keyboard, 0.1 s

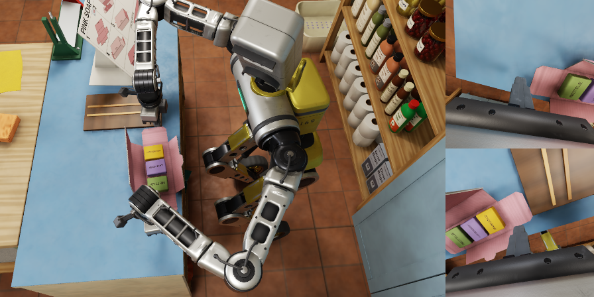R -182 1037 630, 3 100 -3, 5 3 100, 0. L -153 1070 305, 5 100 3, -17 -2 98, 0. Base. Camera 1121, 3 89 46, 100 -3 0

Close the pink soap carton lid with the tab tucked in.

R> d4 r8 s19 k2 e7 l1 z35 L> d5 r5 w5 i2 q5 l3 z40
